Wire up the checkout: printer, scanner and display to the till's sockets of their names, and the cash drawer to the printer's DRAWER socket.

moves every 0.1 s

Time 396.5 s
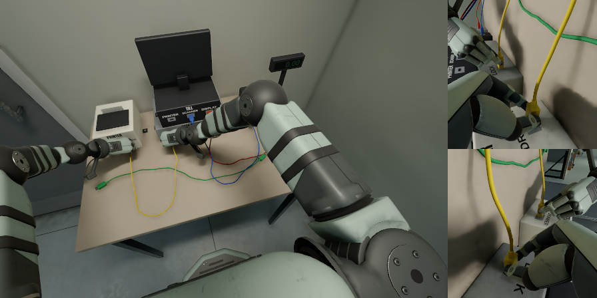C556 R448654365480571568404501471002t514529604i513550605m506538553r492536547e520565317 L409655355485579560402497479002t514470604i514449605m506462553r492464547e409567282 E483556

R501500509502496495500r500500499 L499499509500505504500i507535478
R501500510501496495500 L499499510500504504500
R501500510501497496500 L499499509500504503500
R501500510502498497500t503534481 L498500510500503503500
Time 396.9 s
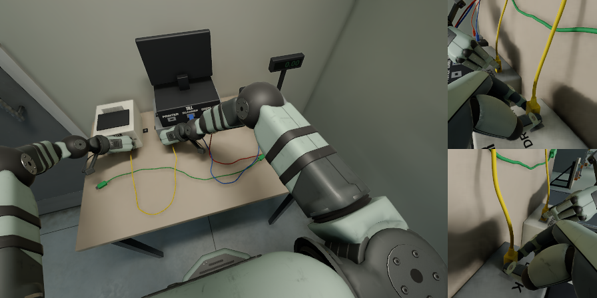C556 R448654368480571568407507465001t516530604i513551606m506538553r492536547e518566318 L408655357486579560401493486001t516469604i514449605m506462553r492464547e409570284 E483556

hold
R502501510501500500500
hold
Rt500534481
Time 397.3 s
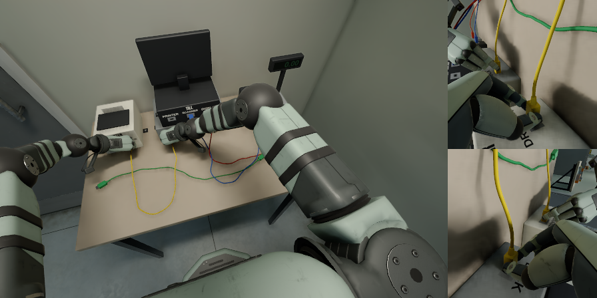C556 R447655368480571568407508464001t517530604i513551605m506538553r492536546e517567318 L408655358485579560401492487001t517469604i514449605m506462553r492464547e409571284 E483556

R502500509 L499500508
R502500505500504502500 L500500505502497499500
R501500502499506505500 L501500501502494497500
R501500499499507506500 L501499498502494496500
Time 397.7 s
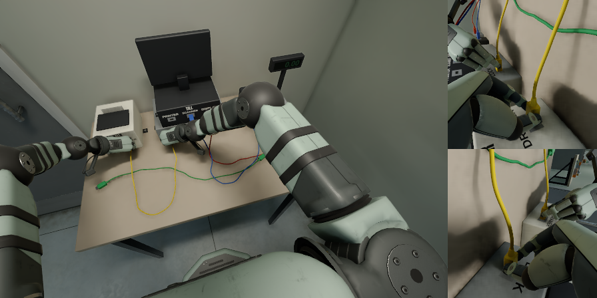C556 R448655367480571568405504468002t515530604i513551605m506538553r492536546e518566317 L409655356485579560402495482002t515470604i514449605m506462553r492464547e409569283 E483556

R502499497499506505500e506500503 L502499497502495496500
L502499497t503465479
L502498498501498499500
hold
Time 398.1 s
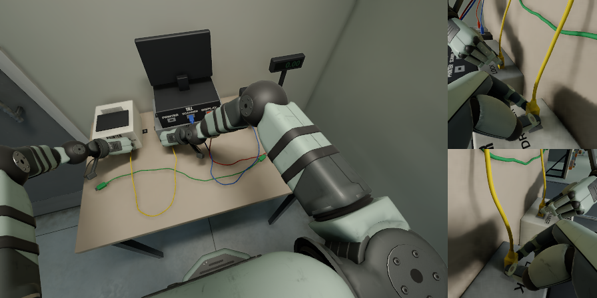C557 R448655365481571568404501472002t513530604i513551606m506538553r492536546e520566316 L409655354485578560402498478002t514470604i513449605m506462553r492464547e409567281 E483556

hold
Lt505465479
hold
L502498498
R501498498i508463476
hold
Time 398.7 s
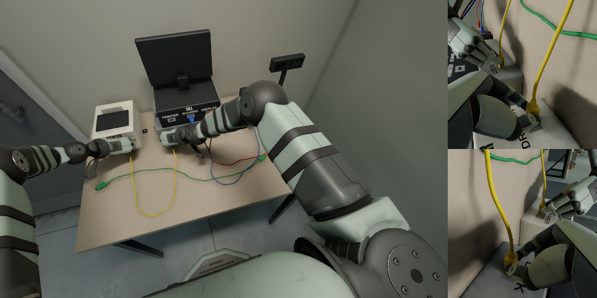C557 R448655365481571568404501472002t513530604i513551606m506538553r492536546e520566316 L409655354485578561403498478002t514470604i513449605m506462553r492464547e409567281 E483556

Lt506464478
hold
hold
Rt501519493i504479491 Lt503480492i503520492
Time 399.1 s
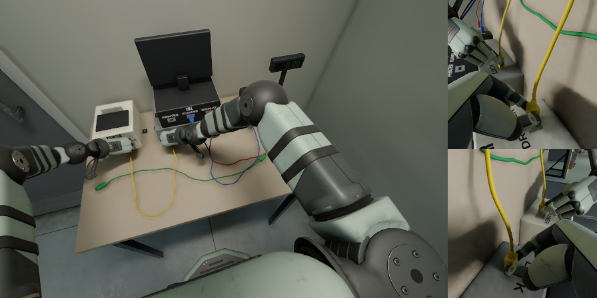C557 R448655364481571568404501472002t513529604i513551606m506538553r492536546e520565316 L409655354485578561403498478002t515470604i513449605m506462553r492464547e409567281 E483556

Rt500501500i500499500 L502498497t499500500i500501500
R502499498t500499500i500501500 Lt500501500i500499500
hold
Rt500500499i500500499 L501498498t500500499i500500499
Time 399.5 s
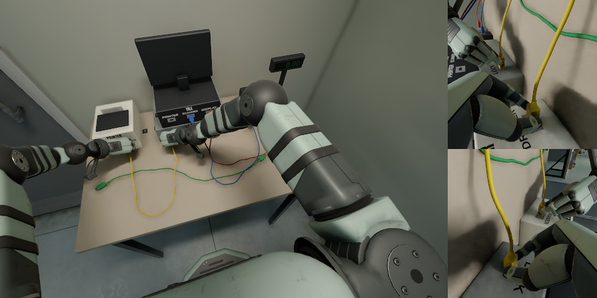C557 R448655364481571568404501472006t513527605i513553606m506538553r492536546e520565316 L409655354485578561403498478006t514472605i513446606m506462553r492464547e409567281 E483556

Ri500500499 Li500500499
Rt500496499i500504499 Lt500504499i500496499
Rt500491500i500508500m500500502r500499504 Lt500510500i500492500m500501504r500501504
Rt500489500i500511500m500499506r500498506 Lt499513500i500489500m500502506
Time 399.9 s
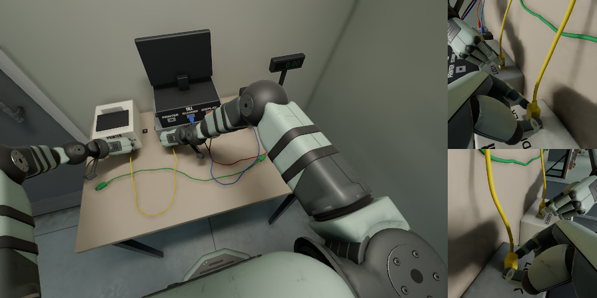C557 R448655364481571568404501472011t513524604i513556605m506538553r492536547e520566316 L409655354485578561403498478011t514476604i513443605m506462554r492464548e409566281 E483556

Rt500489500i500511500m499499507r500498507 Lt499512500i500490500m500501506r500500505
Rt500493500i500506500m499499506 Lt499507500i500495500m500500505r500501505
Ri500502500m500500504r500500503 Lm500500504
R501499499m500500503r500500502 Lr500501503
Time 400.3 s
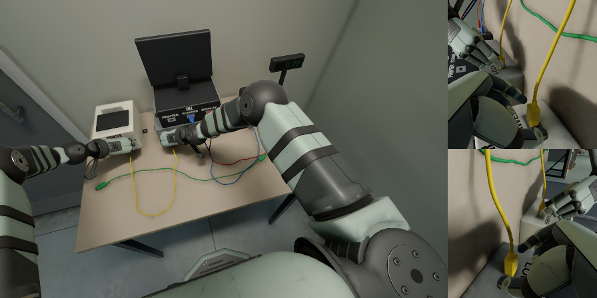C557 R448655365481571568404501472025t513513604i513566605m505537561r492534554e520566316 L409655354485578560403498478026t513487604i513434605m506464561r492466554e409566281 E483556

hold
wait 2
R502498496 L502496497
R503496492 L503491493
R505493486 L503485487500498500500
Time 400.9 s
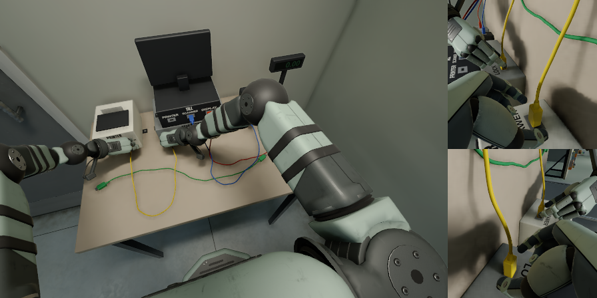C557 R449654363481571568404501472026t513513604i513566605m505537562r492534555e520564316 L409653353485578560403498478026t513487604i513434605m506464562r492466555e409564281 E483556

R508491479 L502480481500493501500
R513489472500501501500 L500478479500485501500
R519488467499503501500 L497481481501479502500
R525488464497506500500 L496485484501476502500
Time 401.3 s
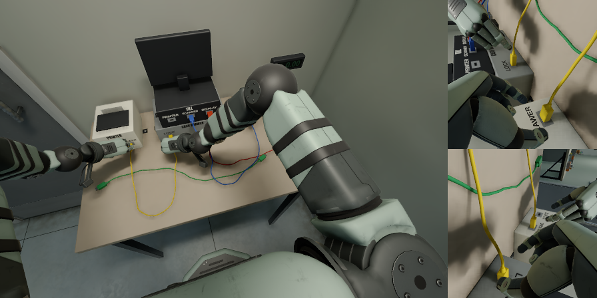C557 R453650353482571568403500474026t513513604i513566605m505537562r492534555e522556316 L408646345472577557409497459026t513487604i513434605m506464562r492466555e412549279 E483556

R531488463494509499500e515475498 L495489486500474502500
R535489464491512500500 L495490487500473502500
R537490466489515500500 L495492488501473502500
R539491469488517500500 L495493489501474502500
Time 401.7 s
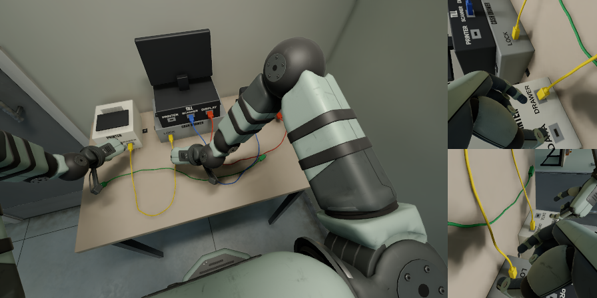C557 R467646337493578562400498491026t513513604i513566605m505537562r492534555e529545314 L405641340451576543431496428026t513487604i513434605m506464562r492466555e419539278 E483556

R541492474488518499500 L495494490501474502500e520488502
R542493480489519499500 L494495490500473502500e521491503
R543494487492520499500 L494496490500473502500
R544496494496520498500 L494497490501473502500
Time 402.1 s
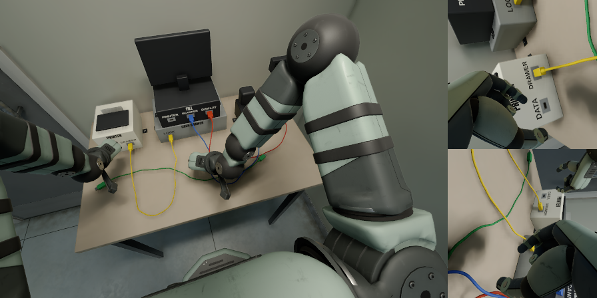C557 R482644329506586550401498515026t513513604i513566605m505537562r492534555e535537313 L402640336438575524458495409026t513487604i513434605m506464562r492466555e428534279 E483556

R544497501499520497500 L493498490501473503500
R543499508503520495500 L492499489500473503500
R543501514507520494500 L491500490500473502500
R543501518510519494500e467507493 L490501489501472502500
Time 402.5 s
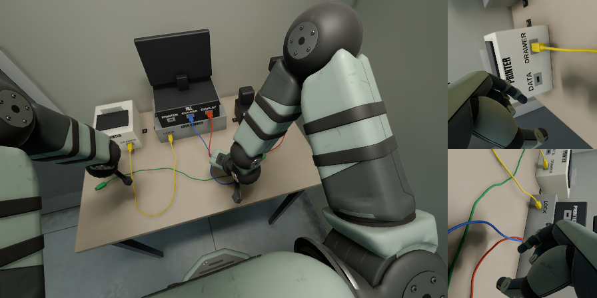C557 R503643331527584547411503546026t513513604i513566605m505537562r492534555e529533309 L398639330431572496500495400026t513487604i513434605m506464562r492466555e435537283 E483556

R544501519511519493500e465515496 L490502489501472502500
R545501520511517493500e470520499 L490503489501473503500
R545502521510515494500 L490505488501473503500
R544505520508512496500 L490508487501473502500
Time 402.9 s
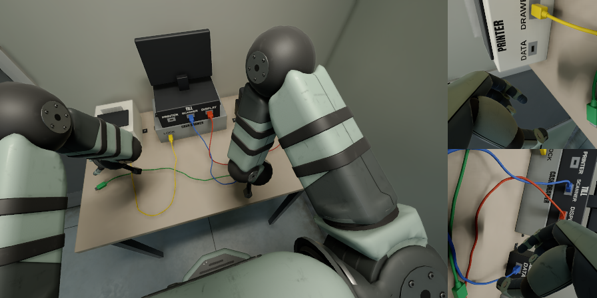C557 R521643339544575550423502564026t513513604i513566605m505537562r492534555e519540309 L395640326434571474535497406026t513487604i513434605m506464562r492466555e440545287 E483556

R542509518505509497500 L489511487501474502500
R533515514503506498500 L490516488500478502500
R521521508502504499500 L492523489500483502500
R510521503 L495525493500489501500
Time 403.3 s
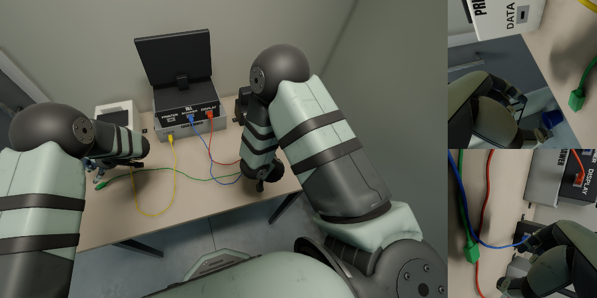C557 R537649346552570549432500573026t513513604i513566605m505537562r492534555e522549314 L390648320447570452567500426026t513487604i513434605m506464562r492466555e439557290 E483556

R503517500 L497522496
R500510498 L499514498
R499504497
hold
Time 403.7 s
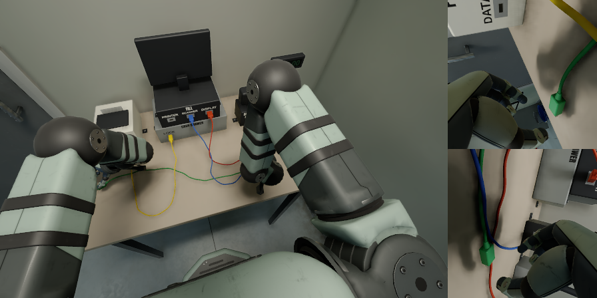C557 R538654346553570549432500573026t513513604i513566605m505537562r492534555e522555315 L390654319449569449570500429026t513487604i513434605m506464562r492466555e440563292 E483556

R500500498
hold
hold
L500500499
L499500499
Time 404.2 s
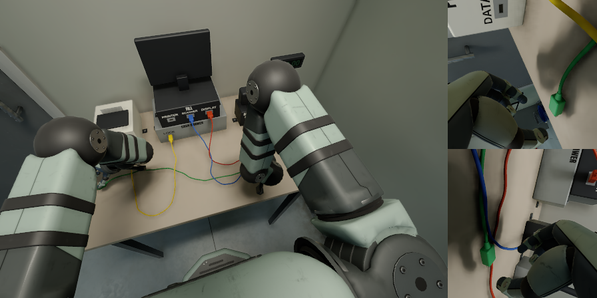C557 R538654346553570549432500573026t513513604i513566605m505537562r492534555e522555315 L390654319449569450570500429026t513487604i513434605m506464562r492466555e440563292 E483556

L499500500
L499500500
hold
hold
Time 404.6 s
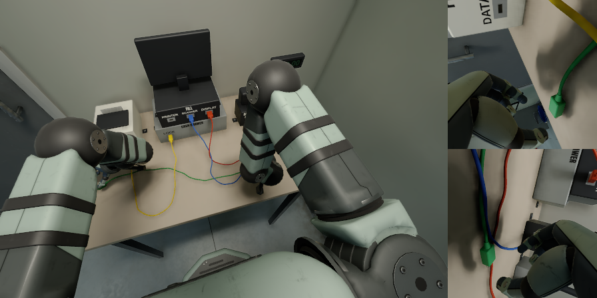C557 R538654346553570549432500573026t513513604i513566605m505537562r492534555e522555315 L389655319449569450570500429026t513487604i513434605m506464562r492466555e440564292 E483556

R501502500t500502500i500499500 L500500498t500499500i500501500
R502506501t500505500i500495500 Lt500495500i500505500
R503510501500501500500 L501502499500501500500
R504511500t500504500i500495500 L501503499500502500500i500504500
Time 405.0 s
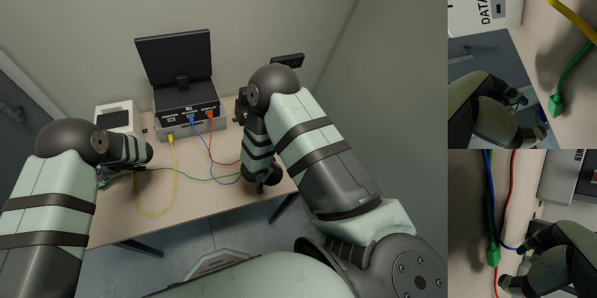C557 R539657347553570548433500574020t513517604i513562605m505537562r492534555e522557316 L389655319448569450569500428020t513483604i513438605m506464562r492466555e440564292 E483556

R503511498t500501500i500499500 L501504499500503500500t500496500i500504500
R501510498t500509499i501491499m500500499r500500499 L501504499501503500500t500492499i500508499m500500499r500500499
R500508498t500499500i500499500m500500501r500500501 L501507498501503500500t500501500i499500500m499500500r500501500
R501505497t500501500i500498500m500500501r500500501 L501509498500503500500t500501500i500501500r500500501
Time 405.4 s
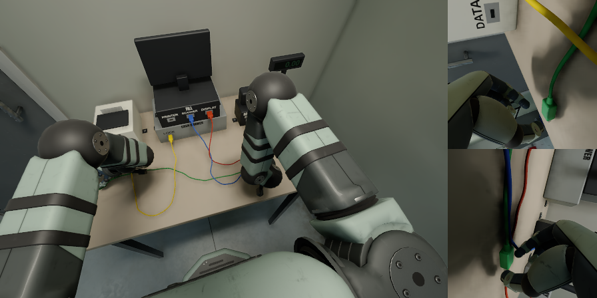C557 R539661347553570548433500574014t513520604i513557605m505536562r492534555e522562317 L390658319446570453566500425014t513479604i513442605m505464562r492466555e440565292 E483556

R502502494i499502501r500500501 L501509498t500502501i500498501r500500501
R503501492 L501508499500501500500
R503501491 L500507499
R502501491m500500499 L500506499
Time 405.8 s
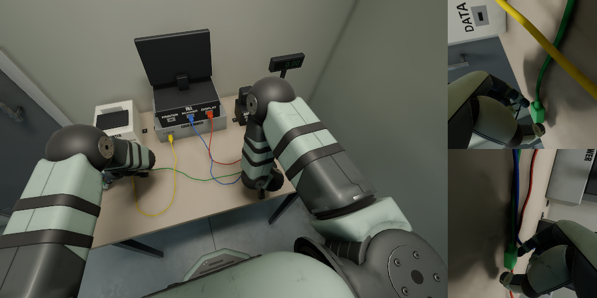C557 R541662345553570548433500574016t513519604i512559606m505536563r492534556e523565318 L390662319445569453565500424016t513481605i513441606m505464562r492466556e440569292 E483556

R501501492i500500499 L500505499
R500502494 L500503499
L500501499
hold
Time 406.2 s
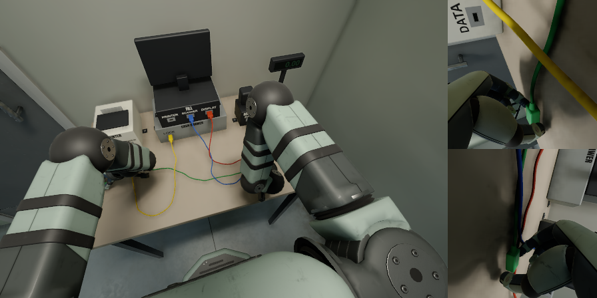C557 R541663343553570548433500574015t513519604i513559605m505536562r492534556e523567318 L390663319445569453565500424015t513480605i513441606m505464562r492466556e440570292 E483556

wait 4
R500499497
hold
hold
hold
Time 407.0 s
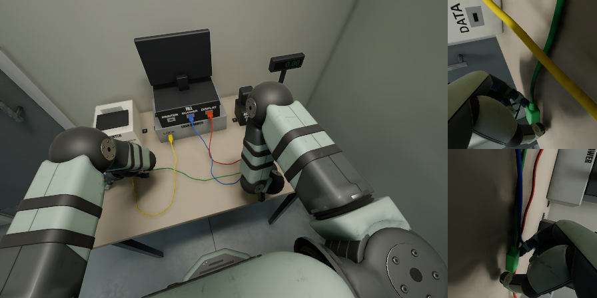C557 R541663343553570548433500574015t513519604i513559605m505536562r492534556e523567318 L390663319445569453565500424015t513480605i513441606m505464562r492466556e440570292 E483556

R499500498500502500500t500502500i500498500 Lt500495500i500505500
R498500499500503500500t500504500i500496500 Lt500494500i500507500
L501500500t500494500
Rt500503500i500496500 Lt500495500i500507500
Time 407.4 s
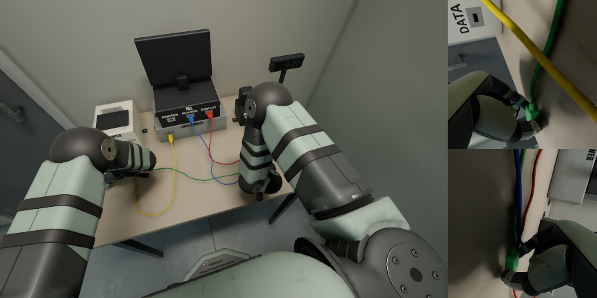C557 R540663343554570547435500576011t513522604i513556605m505536562r492534556e523567318 L390663319445570453565500424008t513475605i513447606m505464562r492466556e440570292 E483556

Rt500503500i500496500 Lt500495500i501507500
Ri500496500 L500499498t500499499i500504499
Rt499503500i500496500 Lt502485494i503516493m500500499r500500498
Rt499503500i500496500 Lt503471486i505528484m501500497
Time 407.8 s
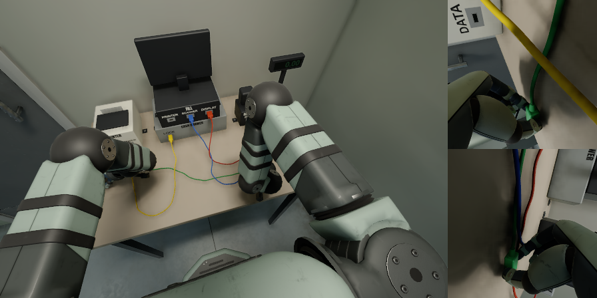C557 R540663343554570547435500576007t513525604i513553605m505536562r492534556e522567318 L390663319445569453565500424005t513475605i513450606m505464562r492466556e440570292 E483556

Rt500499500i500499500 L500499499t505462479i507534477r500500497
Rt502515495i503485494m500500499r500500498 Lt505464480i507533478m500500497
Rt504529488i506472486m500500497 Lm500500497r500500498
Rt505537480i508465478r500500497 Li507533479r500500498
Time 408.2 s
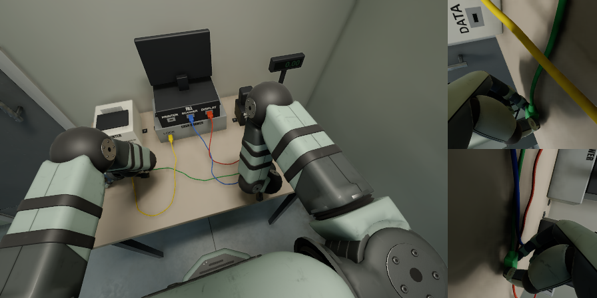C557 R540663343554570547435500576003t513527604i513550605m505537560r492534554e522567318 L390663319445569453565500424003t511473604i514451605m505464558r492466552e440570292 E483556

Rt505535481i507467479m500500497 Lm500500497r500500498
Rm500500497r500500498
Rt505535481r500500498 Lt508465481m500500497r500500498
Ri508466479m500500497r500500498
R500499498t504533483i507468482r500500498 L500498499t508467483i507531481r500500498
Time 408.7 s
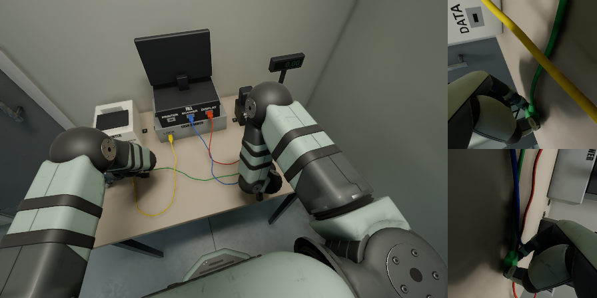C557 R540663343554570547435500576003t513527604i513549605m505537557r492534551e523567318 L390663319445570453565500424003t512473604i513451605m505463554r492466550e440570292 E483556

R500494498t504530486i506471485m500500498r500500498 L501492496t506471486i506527485m500499498r500499498
R499488498t503527488i505474487m500500498r500500498 L502485492500501500500t505474489i505524488
R497480498t503525490i505475489m500500498r500500498 L504477490500506500500t504476490i505522489
R494474498t502523491i504477490m500501498r500501498e502474496 L506471489500511500500t503478491i504521490r500499499
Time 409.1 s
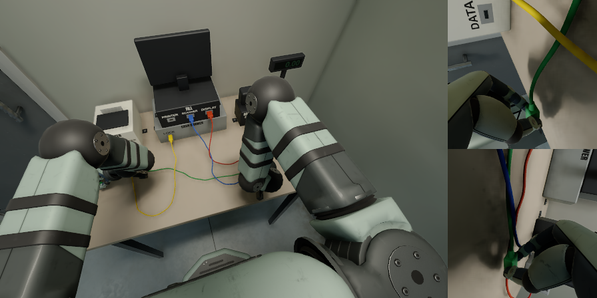C557 R540658343554570547435500576003t513527604i513550605m505537554r492534549e522563317 L391658317444569455562500422004t514473604i513451605m505463553r492465548e440563291 E483556

R484470498501497500500t502522491i504478490e500468494 L506471492500518500500t503479492i504520492
R474470499500494500500t503522492 L505476496500524500500i504519492r500499499
R463472500500490500500t503521493i503479491r500501499 L504482500500527500500t502481493
R457476500500486500500 L503484502500527499500i504519492
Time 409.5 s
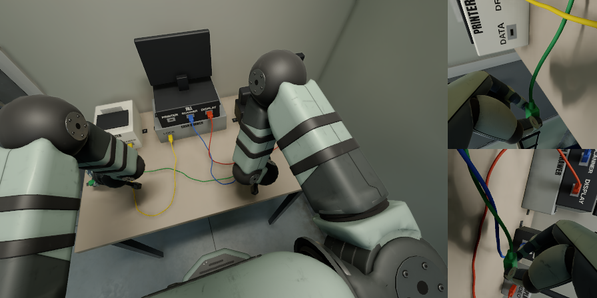C557 R529646344550570551429500570004t511527604i514549606m505538553r492535548e522548314 L392648317432569475534500406004t514473604i513450605m505462553r492464547e440549289 E483556

R454480500500482500500t504521493i503481492 L503487504500528499500t501482493
R454482501500480500500 L503488505500528500500
R456483500500478500500 L504489505501528500500
R458484500500477500500t505521492r500501500 L504490505501528499500t500483494i503518492e475480484
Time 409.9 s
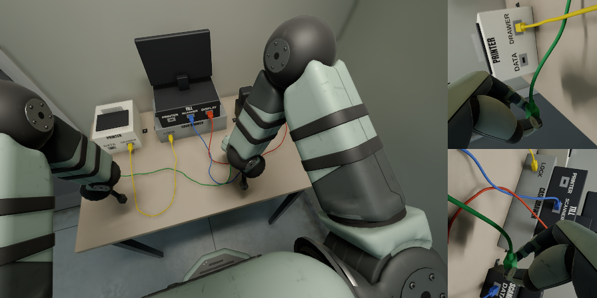C557 R510639345535570563412501548004t511526605i513549606m505538553r492536547e527535309 L393643320428569504494500400004t514473604i513450606m505462553r492464547e435540284 E483556

R461485500500478500500 L503492505500526499500e467484482
R462486501500479501500i503482492 L502493507500525500500e463491483
R462486501500479501500t504520492 L502495508500526500500t501482494e461501485
R460485502500478500500 L502496510501528500500e465510490
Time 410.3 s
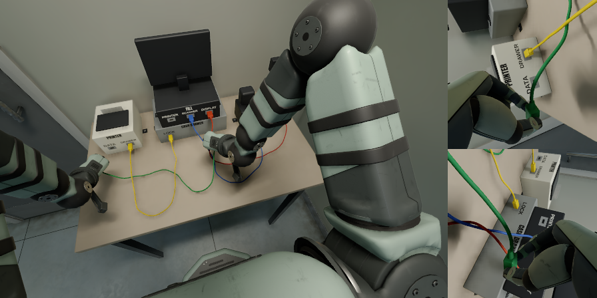C557 R493633347514570570402500519004t512527605i513550606m505538553r492537547e533530307 L395640324435570529458499409005t514473604i513450605m505462553r492464547e421535277 E483556

R457484502500478500500 L502499511501529499500e471517495
R455483502500478501500 L502502511500529499500e475521498
R454484503500480501500 L503506511500530500500
R454485504500483500500 L503508511501530500500
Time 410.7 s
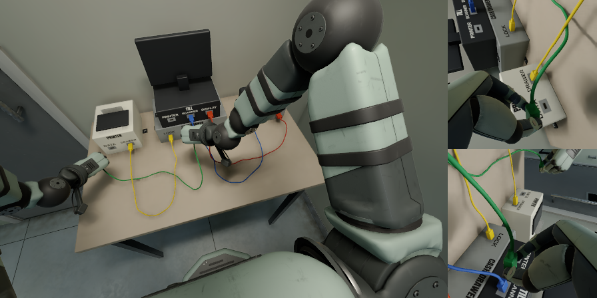C557 R473626348492569571401500488004t512527604i513550605m505538553r492537547e532529306 L396641329452570553425500433005t514474604i513450605m505462553r492464547e411543276 E483556

R457491506500487500500 L501510512501528500500
R462496509500492501500 L499511513500527500500
R473504512500496501500 L499514514500522500500
R485511513500498500500 L499517516500516500500
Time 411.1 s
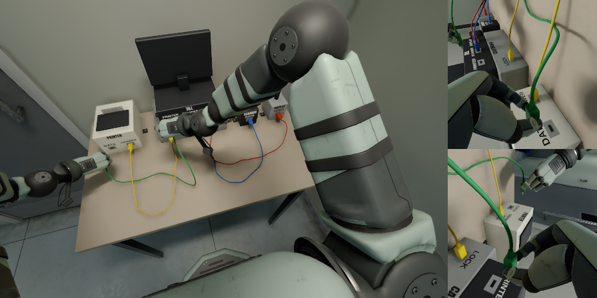C557 R457625352482569570403500475004t512527604i513550605m505538553r492537547e526533307 L397646335475570567406500466005t514474604i513450605m505462553r492464547e404555276 E483556

R494513512 L499517515500510500500
R498510509 L499514512
R501505504 L499508506
hold
